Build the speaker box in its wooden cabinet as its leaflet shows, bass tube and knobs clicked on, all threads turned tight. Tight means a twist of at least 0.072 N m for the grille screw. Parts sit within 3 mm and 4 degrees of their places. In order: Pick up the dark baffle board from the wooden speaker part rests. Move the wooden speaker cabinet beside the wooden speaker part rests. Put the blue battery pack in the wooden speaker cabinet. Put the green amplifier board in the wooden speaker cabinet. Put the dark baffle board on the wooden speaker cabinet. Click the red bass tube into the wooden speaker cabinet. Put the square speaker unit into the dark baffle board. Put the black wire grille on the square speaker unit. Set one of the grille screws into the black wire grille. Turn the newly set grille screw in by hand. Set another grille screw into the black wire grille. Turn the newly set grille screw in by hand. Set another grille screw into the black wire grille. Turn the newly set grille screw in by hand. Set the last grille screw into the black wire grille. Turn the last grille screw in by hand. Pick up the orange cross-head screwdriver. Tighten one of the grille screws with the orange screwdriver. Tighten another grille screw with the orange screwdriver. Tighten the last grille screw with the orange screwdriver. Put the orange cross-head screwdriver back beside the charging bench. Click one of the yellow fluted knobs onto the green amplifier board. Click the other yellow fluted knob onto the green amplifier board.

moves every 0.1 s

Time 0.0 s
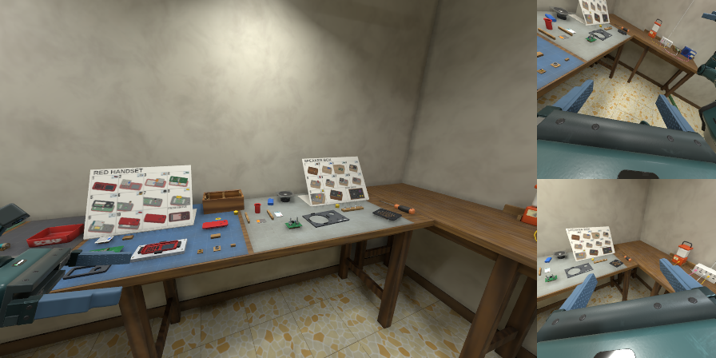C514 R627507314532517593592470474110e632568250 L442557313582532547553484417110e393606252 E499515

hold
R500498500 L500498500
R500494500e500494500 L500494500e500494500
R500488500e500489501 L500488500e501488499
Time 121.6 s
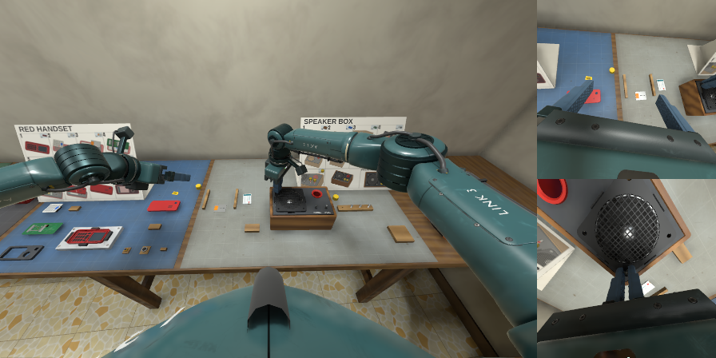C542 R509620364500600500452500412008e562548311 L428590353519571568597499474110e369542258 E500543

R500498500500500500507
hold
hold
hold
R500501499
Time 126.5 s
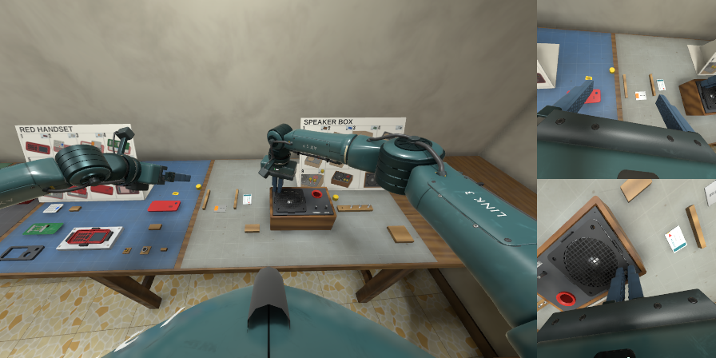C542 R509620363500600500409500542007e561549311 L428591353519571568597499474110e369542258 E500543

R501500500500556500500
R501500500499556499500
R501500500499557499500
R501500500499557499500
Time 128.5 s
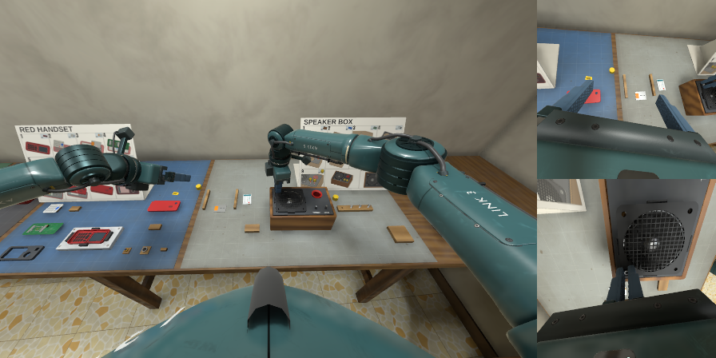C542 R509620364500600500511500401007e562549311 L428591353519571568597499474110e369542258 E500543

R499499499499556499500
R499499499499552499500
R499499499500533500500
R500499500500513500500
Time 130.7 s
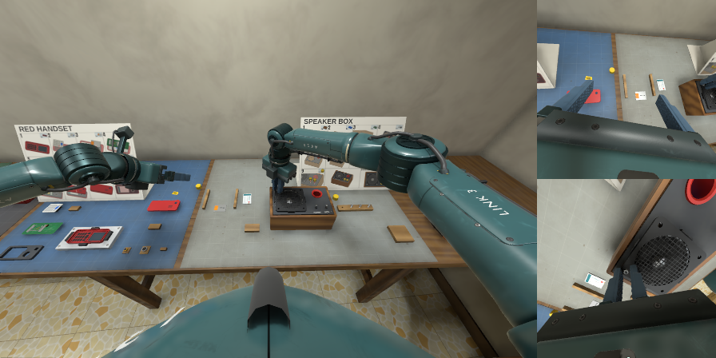C542 R509619364500600500581500441014e562548311 L428590353519571568597499474110e369542258 E500543

R500500500500445501500
R501500500501445500500
R500500500501444500500
R500500500501445501500
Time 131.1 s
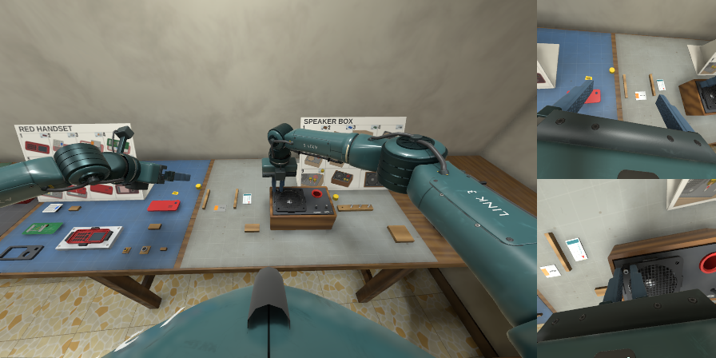C542 R509619364500600500598500518014e562549311 L428590353519571568597499474110e369542258 E500543

R500500500501445501500
R500500500501445500500
R500500500501445500500
R500500500500445501500
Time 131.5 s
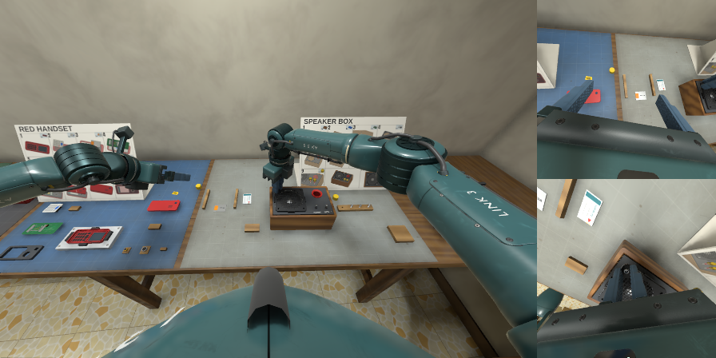C542 R509619364500600500555500584014e562549311 L428590353519571568597499474110e369542258 E500543

R500500500500445501500
R500500500501445500500
R500500500501445500500
R500500500500457500500
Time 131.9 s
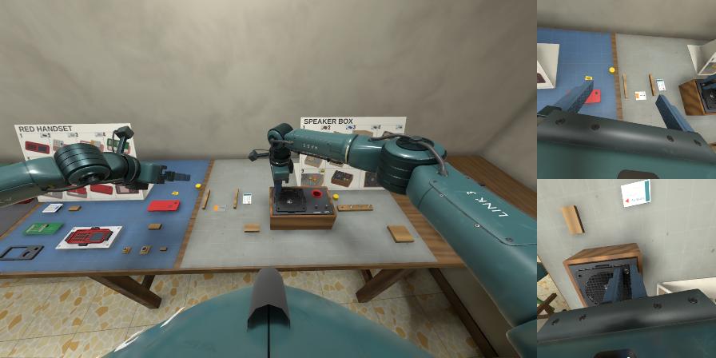C542 R509619364500600500477500597014e562549311 L428590353519571568597499474110e369542258 E500543

R500500500500478500500
hold
R500500500
hold
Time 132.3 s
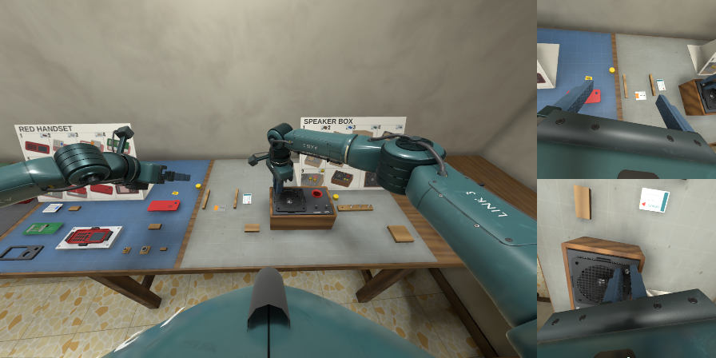C542 R509619364500600500458500591014e562549311 L428590353519571568597499474110e369542258 E500543

R500500500500501500486
hold
hold
hold
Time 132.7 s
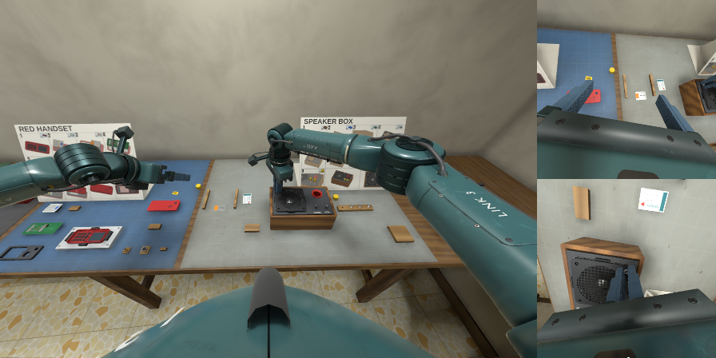C542 R509619364500600500459500591007e562549311 L428590353519571568597499474110e369542258 E500543

R500500499500512500500
R500500499499533500500
R500500499499549500500
R500500499499555500500e501496500
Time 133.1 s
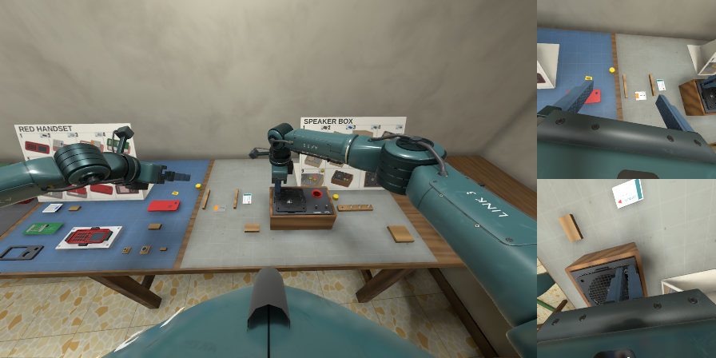C542 R509619364500600500510500600007e562549311 L428590353519571568597499474110e369542258 E500543

R500500499499555499500
R500500499499555499500
R500500500499555499500
R500500500499555500500
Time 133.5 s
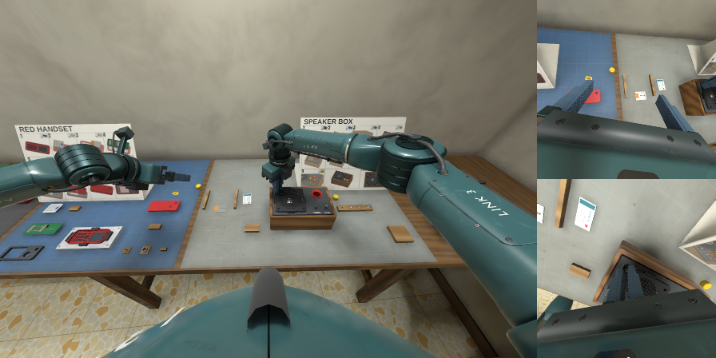C542 R509619364500600500579500562007e562549311 L428590353519571568597499474110e369542258 E500543

R500500500499555500500
R500500500499555500500
R500500500499555499500
R500500500499555499500
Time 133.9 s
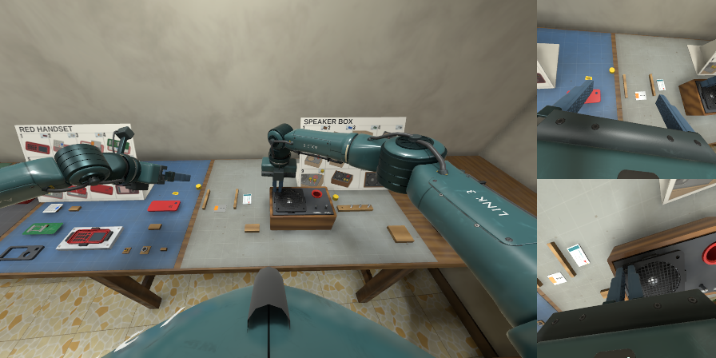C542 R509619364500600500599500485007e562549311 L428590353519571568597499474110e369542258 E500543

R501500500499555499500
R501500500499555499500
R501500500499555499500
R501500500499555499500
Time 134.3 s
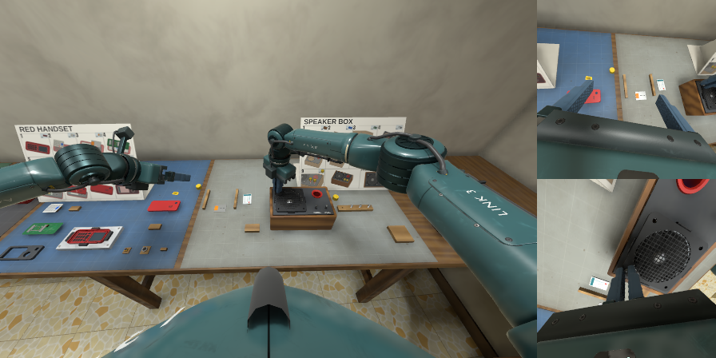C542 R509619364500600500558500418007e562548311 L428590353519571568597499474110e369542258 E500543

R501500500499555499500
R501500500499555499500
R501500500499555499500
R501500499499555499500
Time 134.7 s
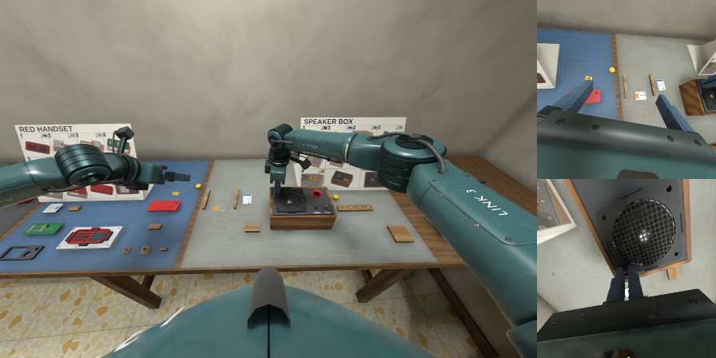C542 R509620364500600500481500402007e562548311 L428590353519571568597499474110e369542258 E500543

R501500499499543499500
R501500499500522499500
hold
hold
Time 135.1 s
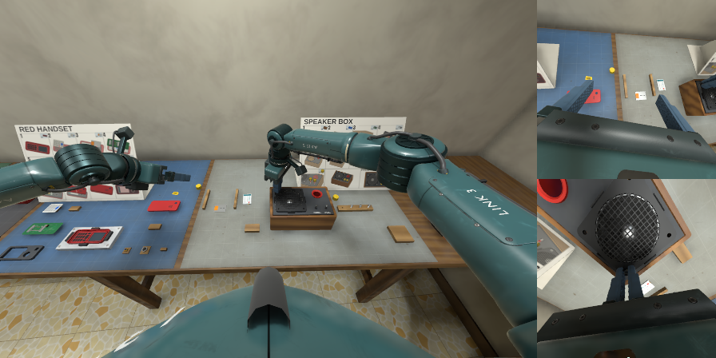C542 R509620364500600501453501412007e562548311 L428590353519571568597499474110e369542258 E500543

hold
R501500499499499500510
hold
hold
R499499500500500500500
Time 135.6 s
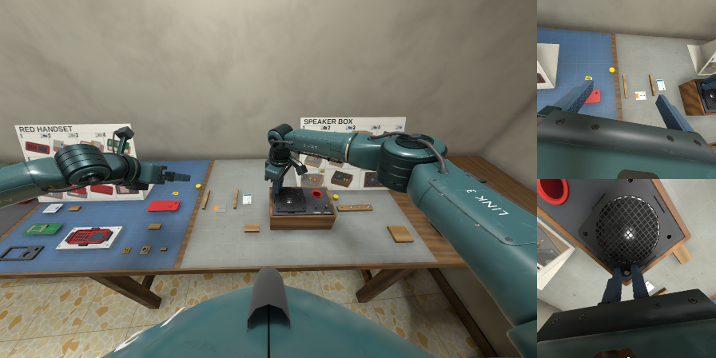C542 R509620364500600500453500412017e562548311 L428590353519571568597499474110e369542258 E500543

hold
hold
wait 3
R500501500
hold
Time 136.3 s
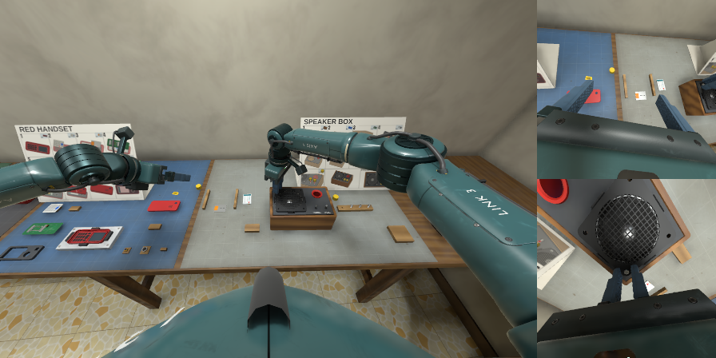C542 R509619364500600500453500412017e561548311 L428590353519571568597499474110e369542258 E500543

R500501500
hold
hold
R501492500500495500500
R503485500500490500500
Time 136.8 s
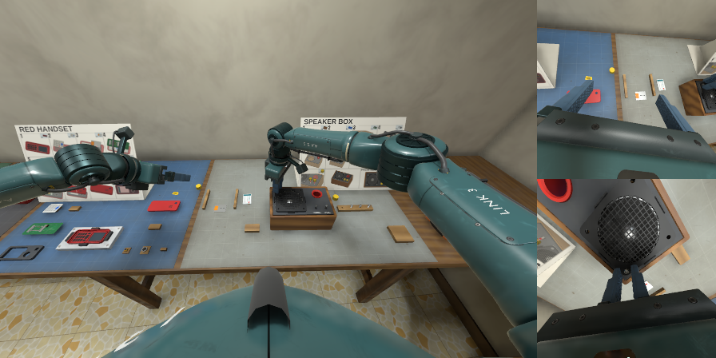C542 R509617364500600500457500410017e562548311 L428590353519571568597499474110e369542258 E500543

R508485499500486500500
R513491499500483500500
R516493499500481501500
R519494499500481501500
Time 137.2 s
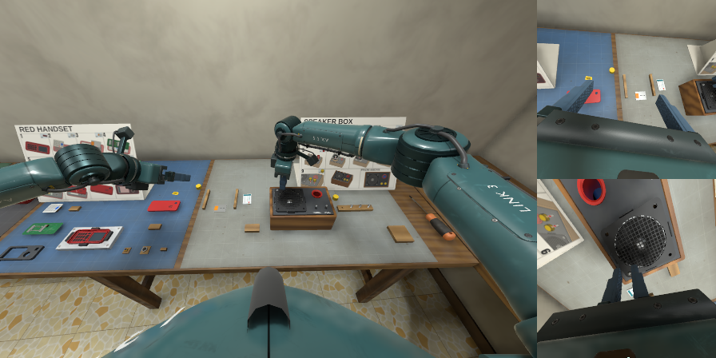C542 R515613363500600500481500402017e567545311 L428590353519571568597499474110e369542258 E500543

R520495499501481500500
R521496499501481500500
R522496499500481500500
R522497499500481500500
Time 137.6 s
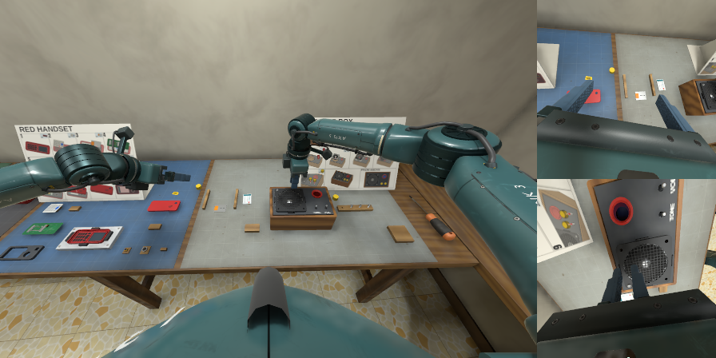C542 R524612363500600500510500400017e576543310 L428590353519571568597499474110e369542258 E500543

R523497498500481500500
R524498498500481500500
R524498499500481500500
R524499499500481500500
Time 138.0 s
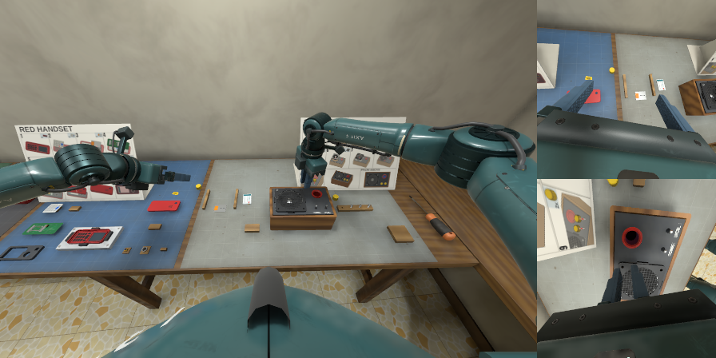C542 R534611362500600500538500407017e584542307 L428590353519571568597499474110e369542258 E500543

R524499499500482500500
R524500498500481500500
R525500498500481500500
R525501499500481500500
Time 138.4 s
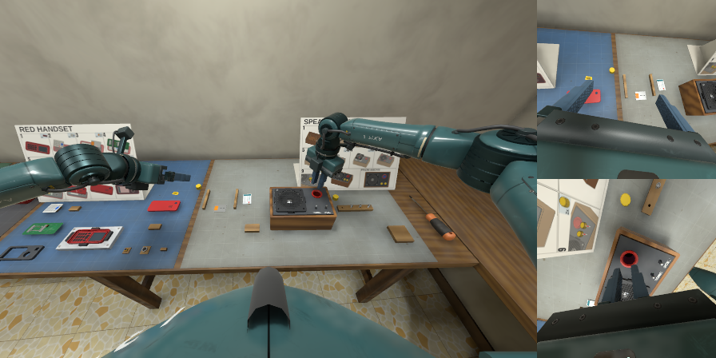C542 R545611362500600500562500421017e592542304 L428590353519571568597499474110e369542258 E500543

R525501499500481500500
R524502499500481500500
R524503498500481500500
R524503498500481500500e514497491
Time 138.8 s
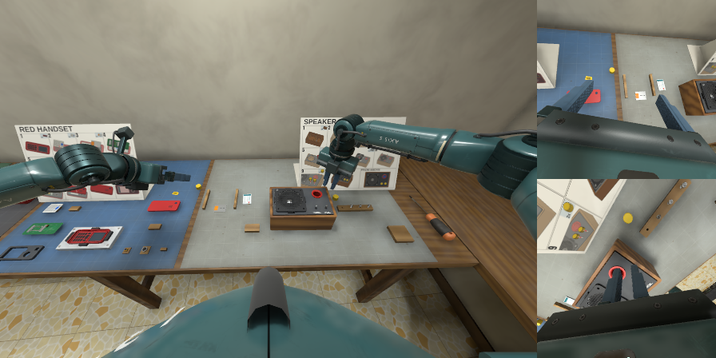C542 R555612361500600500581500442017e598543301 L428590353519571568597499474110e369542258 E500543

R525504499500481500500
R524504499501481500500
R523507498501481500500
R523507499500481500500
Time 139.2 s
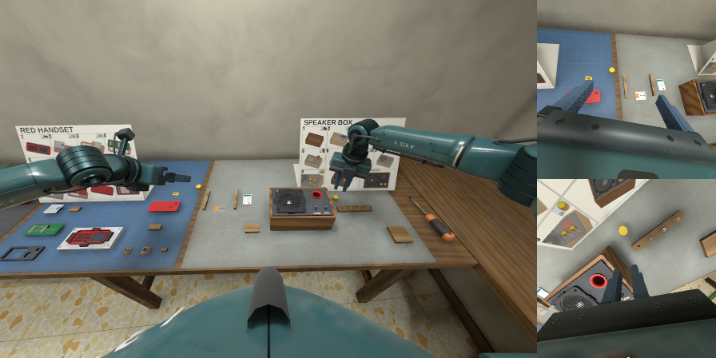C542 R565615360500600500594500467017e604543297 L428591353519571568597499474110e369542258 E500543

R523508499500481500500
R522509499500481500500
R522511499500481500500
R520513499500481500500
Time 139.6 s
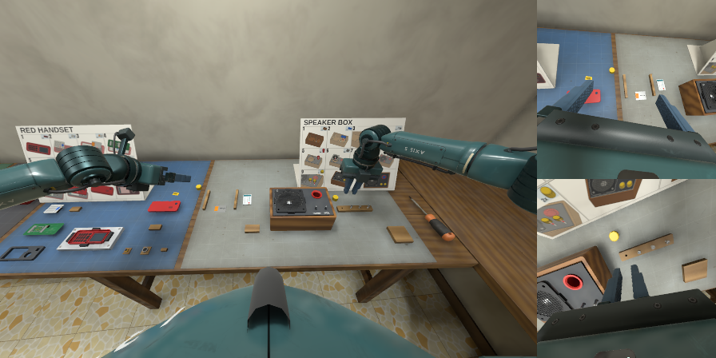C542 R575619360500600499600500495017e607545294 L428591353519571568597499474110e369542258 E500543

R518517499501481500500
R516520499501481500500
R512523499500483500500
R508524499500485500500
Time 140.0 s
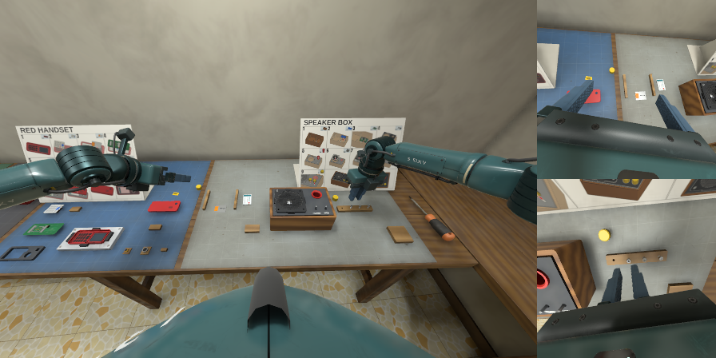C542 R581628359500600499598500521017e608549293 L428591353519571568597499474110e369542258 E500543

R504516500500491500500
R501506500
hold
hold
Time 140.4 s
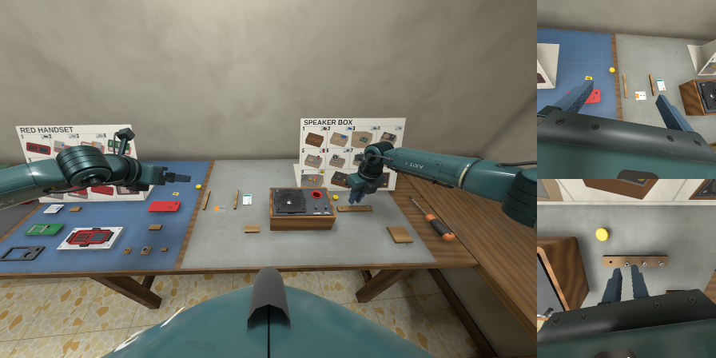C542 R581631359500600499596500526017e608551293 L428591353519571568597499474110e369542258 E500543

R500508500501500500500
R501515499
R501518499
R501516500
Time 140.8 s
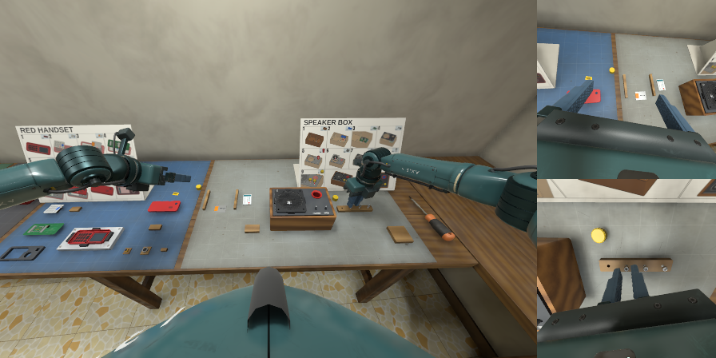C542 R581636359500600500596500527017e607553293 L428591353519571568597499474110e369542258 E500543

R500510500
hold
hold
hold
R500500500500500500483
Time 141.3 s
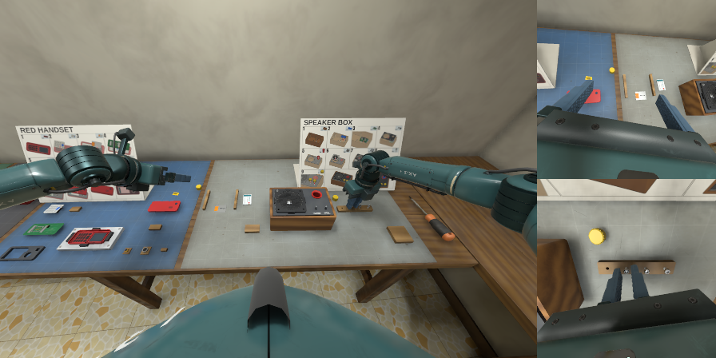C542 R581638359500600500596500527017e606555293 L428591353519571568597499474110e369542258 E500543

hold
hold
hold
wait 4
R500484500
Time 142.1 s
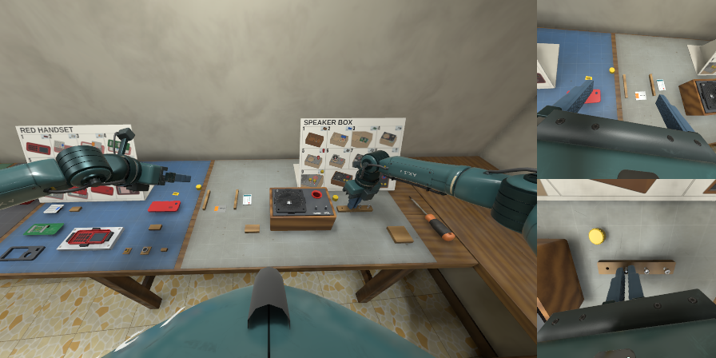C542 R581638359500600500596500527008e606555293 L428591353519571568597499474110e369542258 E500543

R499468500500499500500
R494456499500497500500
R486454496500495500500
R477455494500493500500e503477501
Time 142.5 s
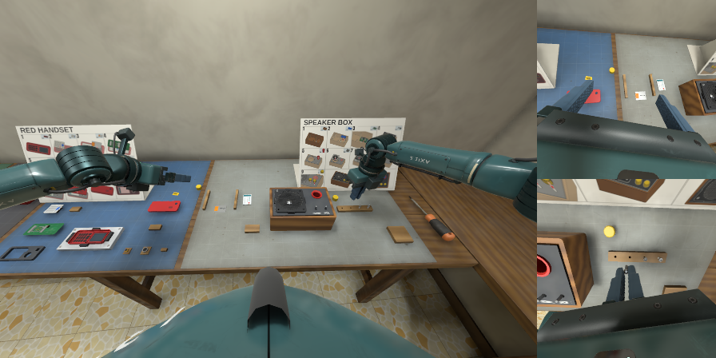C542 R579622359500600501595500530008e610547292 L428591353519571568597499474110e369542258 E500543

R468460491499492500500
R460468489499491500500
R454476488499490501500
R452484486499490501500
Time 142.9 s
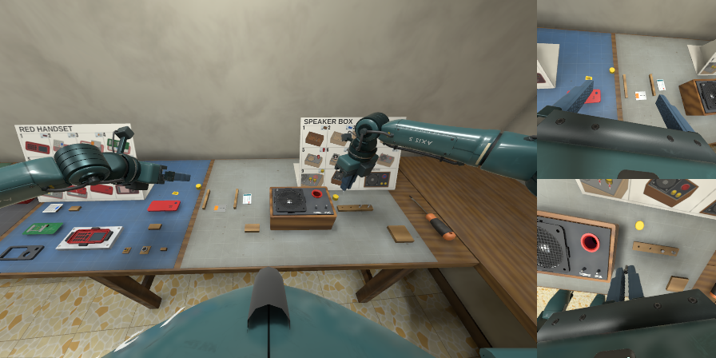C542 R563607354500600500590500543008e608539294 L428590353519571568597499474110e369542258 E500543

R450489486500490500500
R449494486500490500500
R448498486500490500500
R449503486500490500500
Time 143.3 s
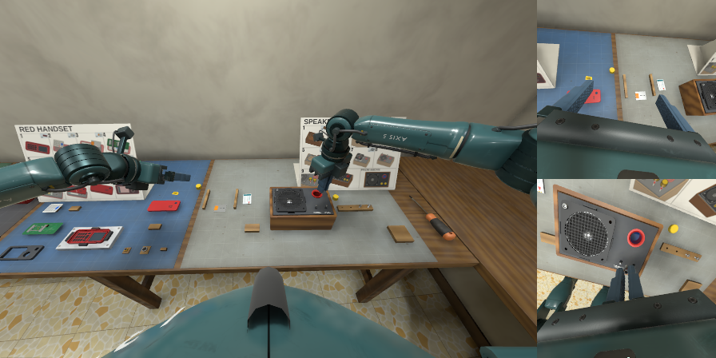C542 R541603348500600500583500556008e599538300 L428590353519571568597499474110e369542258 E500543

R449506486500490500500e470499516
R450509486499490501500
R452511487500489501500
R461515489500490500500
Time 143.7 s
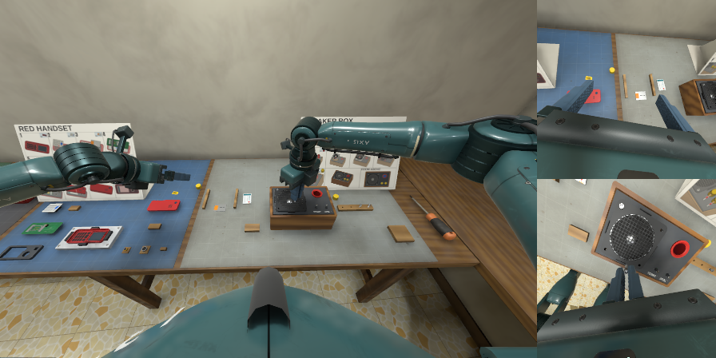C542 R520607342500600500574500568008e586539307 L428590353519571568597499474110e369542258 E500543

R473515492500491500500
R486510496
hold
hold
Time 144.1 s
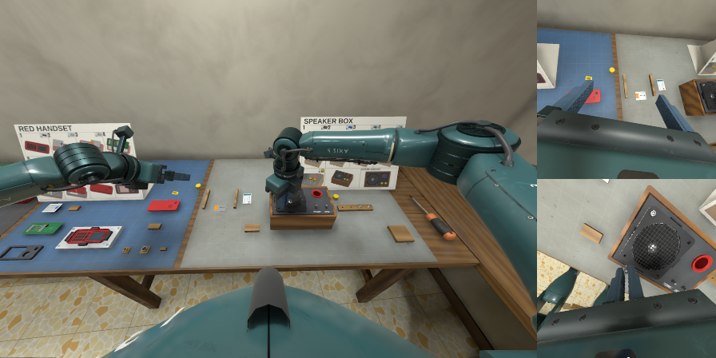C542 R512611340500600500568500573008e580541309 L428590353519571568597499474110e369542258 E500543

hold
hold
R495501505
R491502509
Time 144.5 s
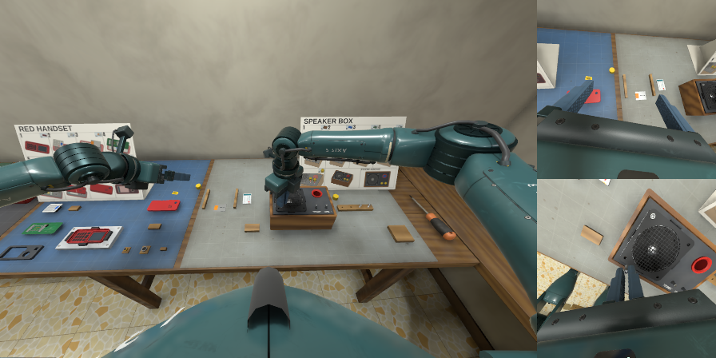C542 R511611342500600500568500573008e579542309 L428590353519571568597499474110e369542258 E500543

R492503507
R497504503
R500506500
R501508500
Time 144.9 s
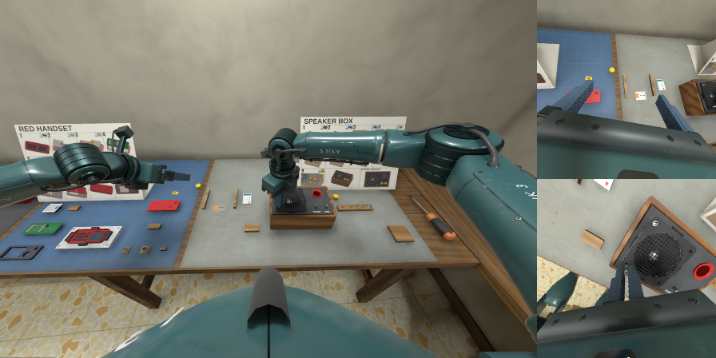C542 R509613343500600500568500573008e576543310 L428590353519571568597499474110e369542258 E500543

R500509500
R500508500
R500505500
hold
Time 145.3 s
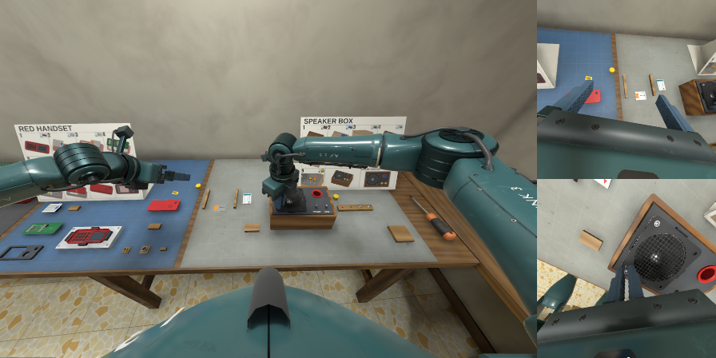C542 R510616343500600500568500573008e576544310 L428590353519571568597499474110e369542258 E500543

hold
hold
R500507500
R501512500
R501510499
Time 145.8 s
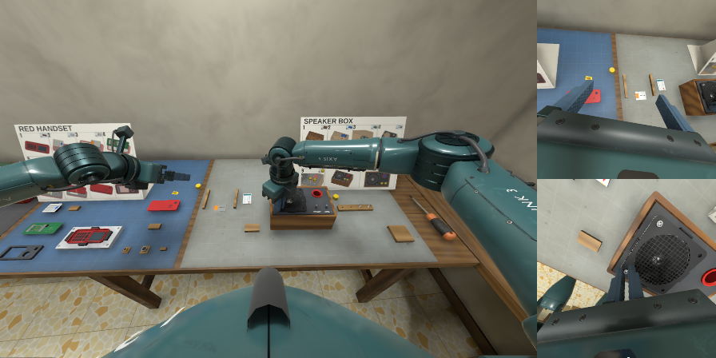C542 R509619343500600500568500573008e576546310 L428590353519571568597499474110e369542258 E500543

R501504500
hold
hold
R501502500500520499500
R501502500500540499500
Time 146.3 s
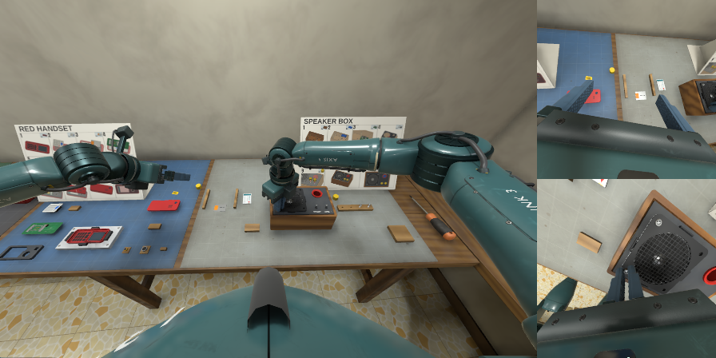C542 R509619343500600500575500566008e576546310 L428590353519571568597499474110e369542258 E500543

R501502500499549499500
R501502501499550499500
R502502501499551499500
R502502501500551499500
